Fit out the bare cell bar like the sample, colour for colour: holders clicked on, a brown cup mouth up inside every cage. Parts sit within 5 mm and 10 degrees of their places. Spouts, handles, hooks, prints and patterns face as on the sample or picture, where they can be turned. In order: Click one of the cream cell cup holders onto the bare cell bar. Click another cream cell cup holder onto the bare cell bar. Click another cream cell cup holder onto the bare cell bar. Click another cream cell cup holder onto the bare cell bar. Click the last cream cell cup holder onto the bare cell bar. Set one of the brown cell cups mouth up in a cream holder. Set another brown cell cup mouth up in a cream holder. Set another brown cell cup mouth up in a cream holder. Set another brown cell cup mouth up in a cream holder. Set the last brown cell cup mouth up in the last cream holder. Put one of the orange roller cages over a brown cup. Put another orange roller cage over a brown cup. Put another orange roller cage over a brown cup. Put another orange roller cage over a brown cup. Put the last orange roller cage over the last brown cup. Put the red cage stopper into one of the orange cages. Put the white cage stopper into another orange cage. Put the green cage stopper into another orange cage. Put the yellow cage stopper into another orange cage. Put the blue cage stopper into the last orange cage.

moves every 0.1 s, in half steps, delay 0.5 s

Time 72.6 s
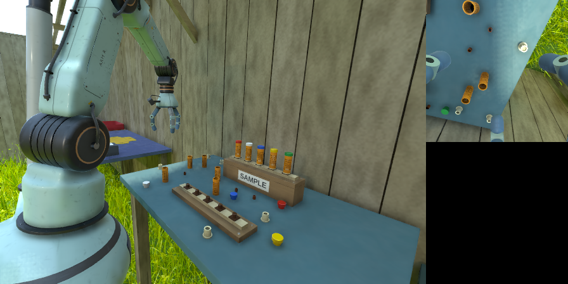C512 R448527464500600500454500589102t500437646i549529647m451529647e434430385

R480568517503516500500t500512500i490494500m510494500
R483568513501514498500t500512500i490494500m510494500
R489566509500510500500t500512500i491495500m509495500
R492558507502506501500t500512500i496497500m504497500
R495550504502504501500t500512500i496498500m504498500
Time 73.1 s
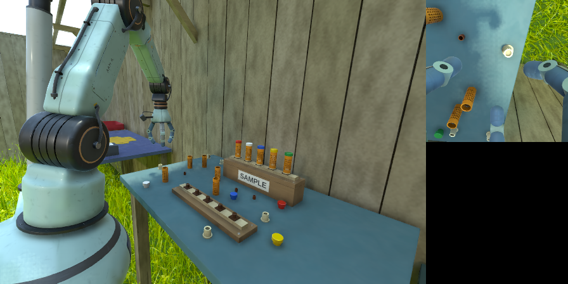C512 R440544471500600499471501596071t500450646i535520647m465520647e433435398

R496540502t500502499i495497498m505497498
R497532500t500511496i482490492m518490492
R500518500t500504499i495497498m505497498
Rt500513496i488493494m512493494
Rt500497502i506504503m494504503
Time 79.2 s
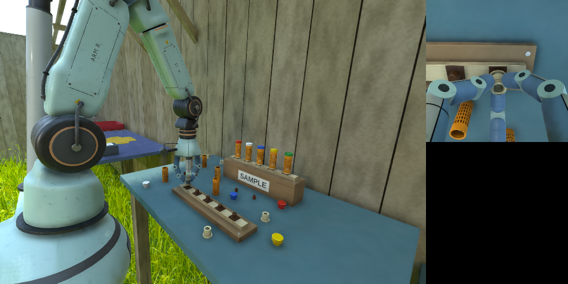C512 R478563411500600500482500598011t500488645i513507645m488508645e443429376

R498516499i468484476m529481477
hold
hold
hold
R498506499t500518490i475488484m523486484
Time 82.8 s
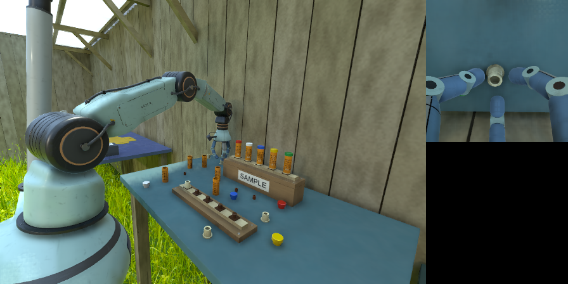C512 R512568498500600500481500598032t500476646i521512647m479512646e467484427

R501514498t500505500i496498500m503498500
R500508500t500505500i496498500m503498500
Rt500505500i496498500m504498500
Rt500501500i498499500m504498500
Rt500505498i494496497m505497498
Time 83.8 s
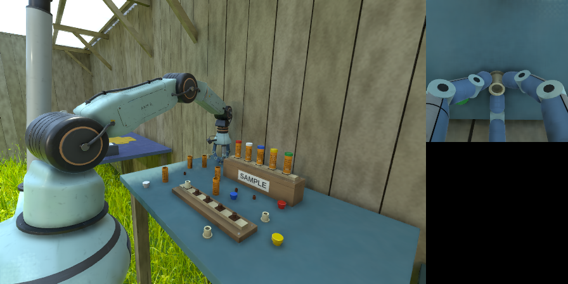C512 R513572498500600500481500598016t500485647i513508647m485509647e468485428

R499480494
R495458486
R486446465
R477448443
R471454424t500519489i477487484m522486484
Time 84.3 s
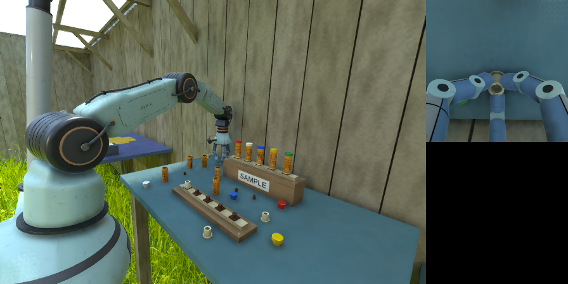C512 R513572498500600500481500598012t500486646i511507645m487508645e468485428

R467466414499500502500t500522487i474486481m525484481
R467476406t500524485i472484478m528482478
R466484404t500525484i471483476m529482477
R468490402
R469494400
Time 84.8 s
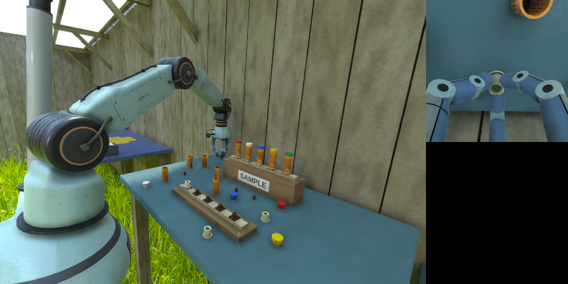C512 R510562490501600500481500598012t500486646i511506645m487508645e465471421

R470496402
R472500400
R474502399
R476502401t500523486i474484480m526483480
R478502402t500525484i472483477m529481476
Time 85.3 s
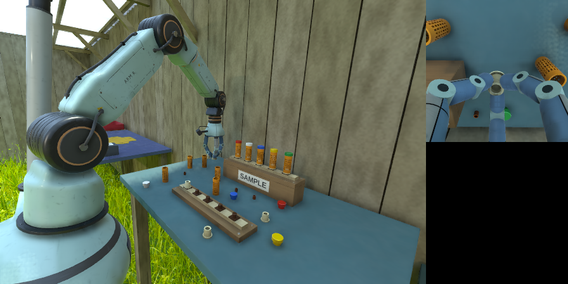C512 R501556465500600501482499598011t500487646i510506645m487508645e458448404

R479502400t500523486i474484480m526483479
R482504400t500525484i472483477m529482476
R482506400
R485510405
R488512415
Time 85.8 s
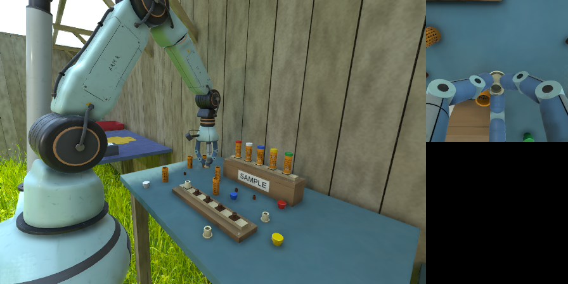C512 R493556437500600501482499598011t500487646i510506645m487508645e451436388

R492516437
R495518459
R499510482t500523486i474484480m527483480
R499502494t500518490i480487486m521487486
hold
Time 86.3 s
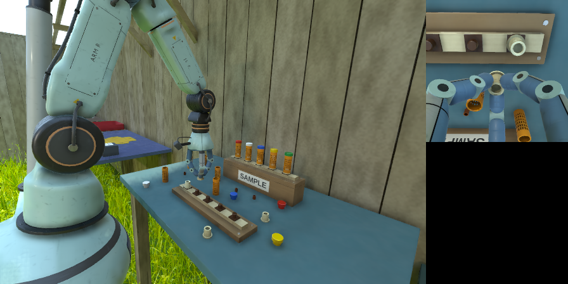C512 R488558409500600501482499598011t500487646i510506645m487507645e444429374

hold
R498504503
R498508503
R498510503
R499510502
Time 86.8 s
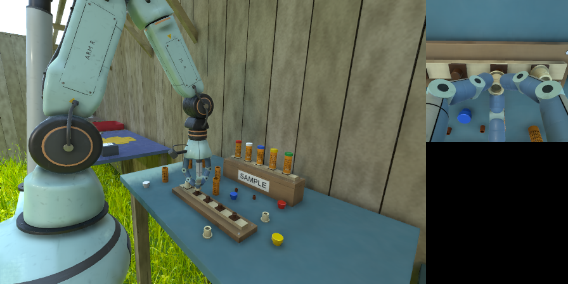C512 R487561399500600500482500598011t500486646i511506645m487508645e444428372

R500512500
R500514500
R499516502t500521487i477487483m524484482
R499518502t500523486i474485480m526483479
R500520500t500526483i472484477m529481476
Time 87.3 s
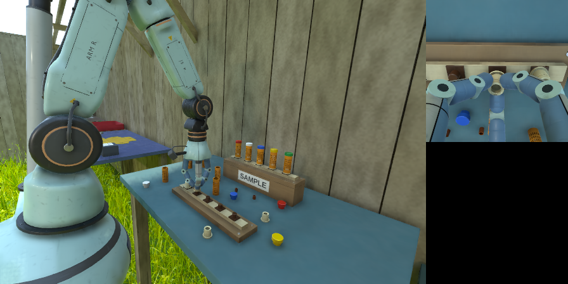C512 R486562400500600500482500598012t500486646i511506645m487508645e445429372

R500522500i472484478m528482477
R500518500t500525484
R500516500i471483476m529483477
hold
hold
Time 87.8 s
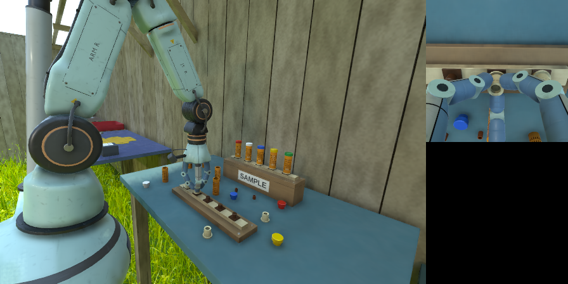C512 R486564400501600500482500598011t500486646i510506645m487508645e447430374

R502508501t500513493i484491490m516490491
R502502501t500500501i499500500m500499500
R500502500t500498500i501501500m498501500
R500500500t500496500i503502500m497502500
R502480504t500493499i507504500m494503500
R503456512t500492500i509505501m492504501
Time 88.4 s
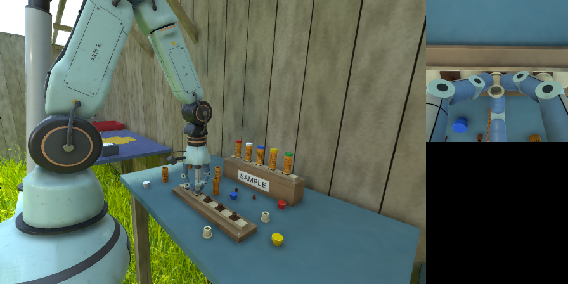C512 R486566400501600500482500598011t500486645i510506645m487509645e448430375

R506440529503500500500i507504501m496502501
R509438549i504502501
R513448574503500500500
R515462591503500500500
R515478598503500500500
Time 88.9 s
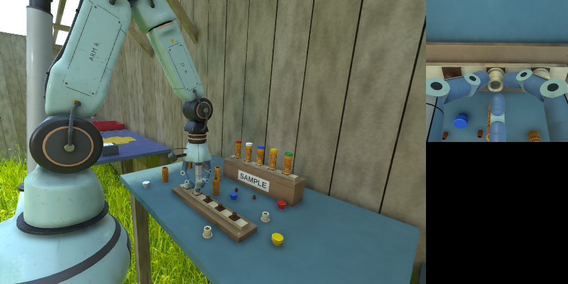C512 R487562401500600500482500598023t500480646i515509645m482511645e446429373

R514490602504500498500
R513500604506500499500
R513506601506500499500
R512510603
R509512603504500498500
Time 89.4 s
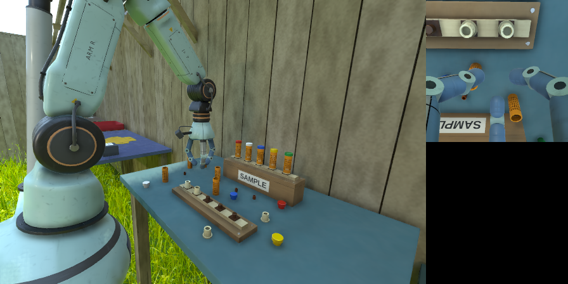C512 R490548419501600502482498598032t500475646i521512646m479512646e441428373

R509514603507500498500
R509516603
R506518604504498498500
R504518602504500498500
R504516602506500499500
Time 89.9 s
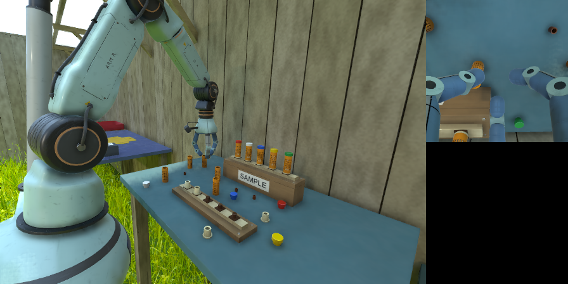C512 R493548445502600504482496598032t500475646i521512646m479512646e449435387

R503516601506500499500
R502520603505500496500
R502522603505500496500
R500524602506500499500
R498526598506500499500
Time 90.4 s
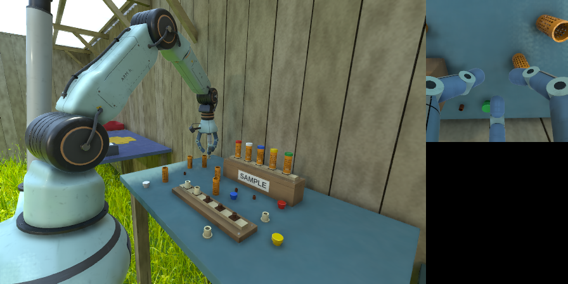C512 R494553476503600507481493598032t500475646i521512646m479512646e454447405

R497530595
R499532583504500498500
R496534559504500498500
R500530534504500498500
R499518514
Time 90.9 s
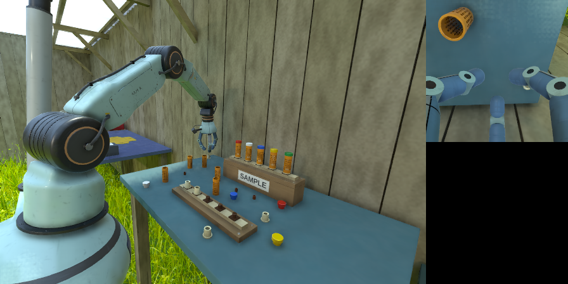C512 R495558505504599511481490598032t500475646i521512646m479512646e457465422

R499506504503500500500
hold
hold
R504512498t500504500i496498500m503498500
R505522496
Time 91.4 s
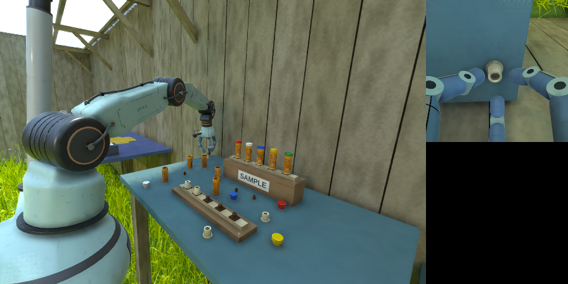C512 R494566521505599513481489598032t500475646i521512646m479512646e457488435

R504526498i496498500
R501520498t500504500i496498500m503498500
R500512500i496498500m503498500
Rt500504500i496497500
Rt500504500i496497500m503498500
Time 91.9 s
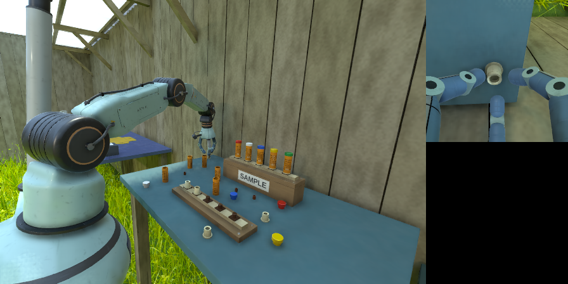C512 R494568521506599514481488597029t500477646i519511646m480512646e457489435

Ri496497500m503498500
Rt500499501i500499500m503498501
Rt500504498i493496496m506497497
Rt500515492i481489487m518490488
Rt500525485i470483477m528484478
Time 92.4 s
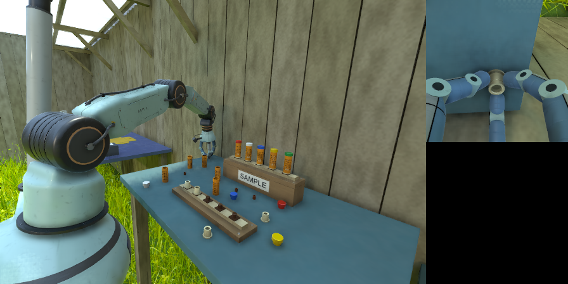C512 R494572521506599514481488597018t500483646i514508647m484509646e457490435

R500496500t500520489i476487483m522487484
R501474496t500518490i478488485m520488486
R499450487
R500434466
R503428442m520487486
R502438420
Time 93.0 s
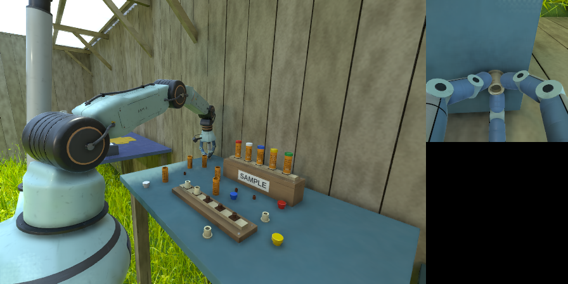C512 R494572521506599514481488597012t500485646i511506645m488508645e457490435

R501452404t500519489i478487484m522486484
R500466396
R499478390t500522487i475485481m525485481
R500488388t500524486i472484478m527484479
R501494387t500525484i471483476m528483477
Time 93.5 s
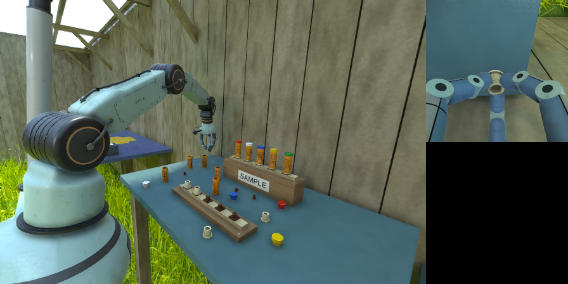C512 R495558514506599514481487597012t500485646i511506645m487507645e457474429

R502500390
R502502390
R501502387
R500502388
R500504391497500500500
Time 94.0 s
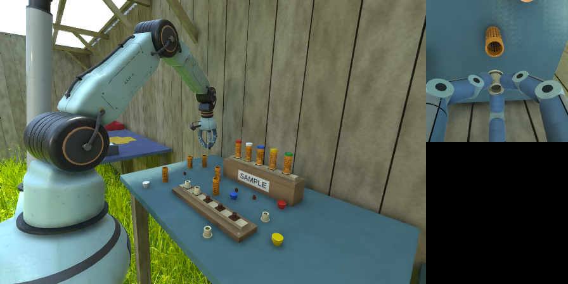C512 R495550488506599515481487597012t500485646i511506645m487507645e454449408

R500504391
R502504390
R502504390
R502506390
R502508390
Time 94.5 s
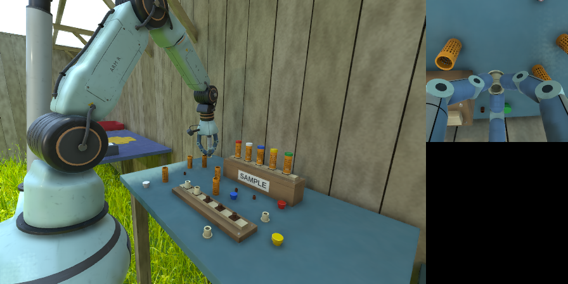C512 R495551454506599515481487597011t500486645i510506645m488507645e450436390

R500510391
R500514391
R500520396
R501524404
R501528431
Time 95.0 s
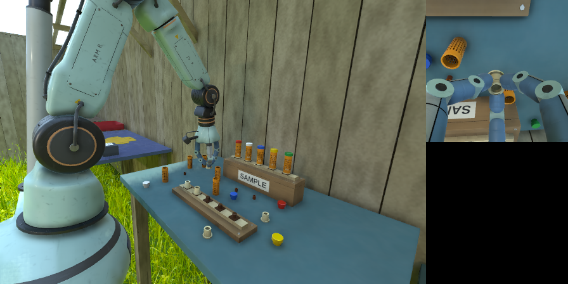C512 R495552423506599514481487597011t500486645i510506645m488507645e445429375

R501528461
R503518482t500522487i474484480m526483480
Rt500516491i480487486m520487486
R500502500
Rt500517491
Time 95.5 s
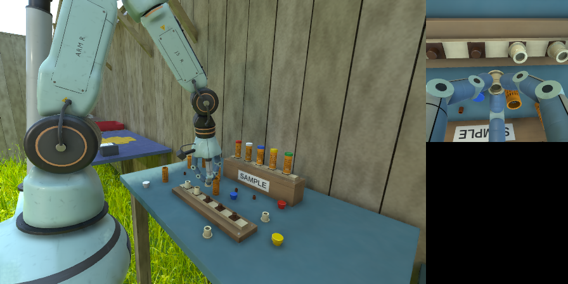C512 R496557394506599514481487597011t500486645i510506645m488507645e441427367

R500500500499500502500
R500498503492500507500
R502498504486500512500
hold
R502498501496500502500
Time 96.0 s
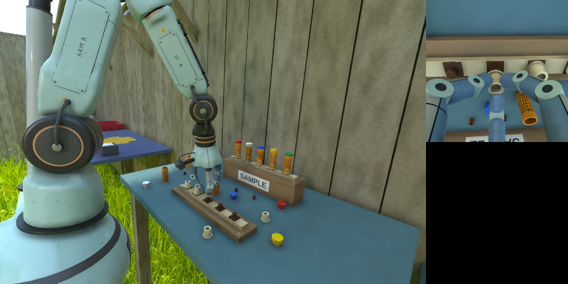C512 R496561389506599514481488597011t500485645i511506645m487507645e444428367

hold
hold
R500506500
R500510500
R500512500
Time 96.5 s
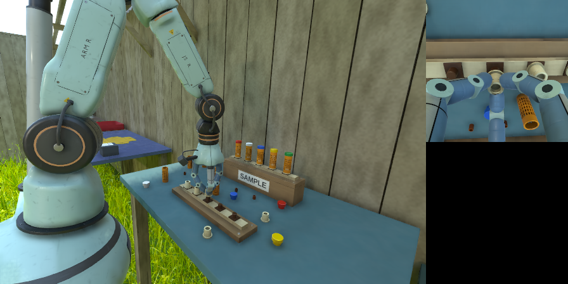C512 R496560389501600507482493598012t500485646i511506645m487507645e447428368

R500510500
R500512500
R500514500
R500516500t500521488i477487483m522485483
R499518502t500523486i474485480m525483480
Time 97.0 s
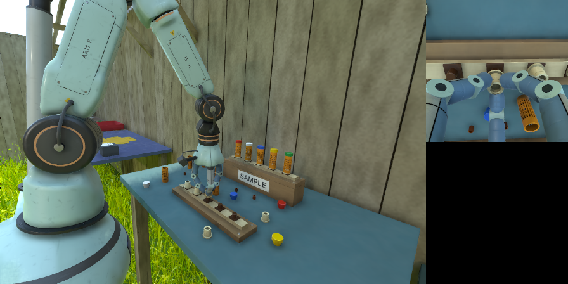C512 R496561389501600506482494598012t500485646i511506645m487507645e447429369

R499520502t500525484i472484478m528482477
R500522500
R500518500t500524486i470483476m529483478
hold
hold
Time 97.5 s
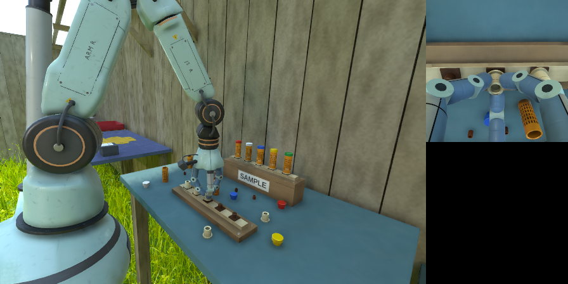C512 R496564389501600506482494598011t500485645i511505645m488507645e450430370

R500508500t500513494i484491490m516490491
R500502500t500499500i500499500m500499500
R502502501t500498500i502501500m499501500
R502500501500498500500t500496500i503501500m497502500
R505486494500490500500t500493500i508504500m495503500
R507472483498482499500t500492501i509505501m493504501
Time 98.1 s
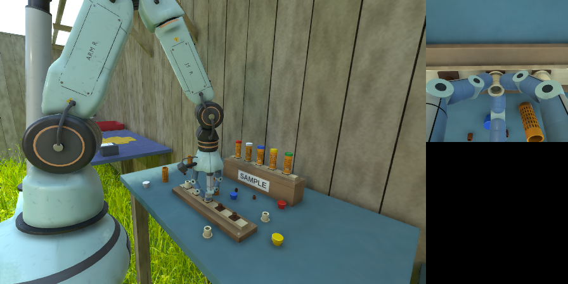C512 R496565389501600506482494598011t500486645i511506645m488508645e451430370

R512472469498472499500t500495501i508505501m495502501
R515480459498466499500i504502501
R515490452496466499500i501501500
R512496449496466499500
R506500448497464498500
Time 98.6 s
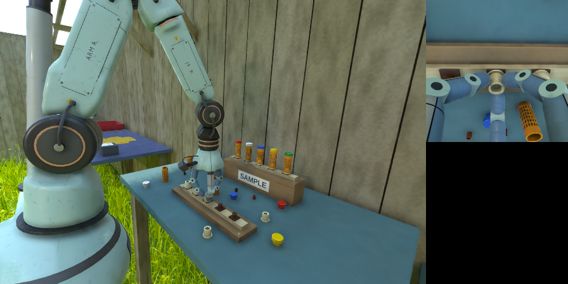C512 R496564389500600506478494597020t500481645i515508646m484510645e450430370

R502504447497464498500
R496508448497466500500
R492514450497466500500
R489520455496464499500
R486524458496466499500
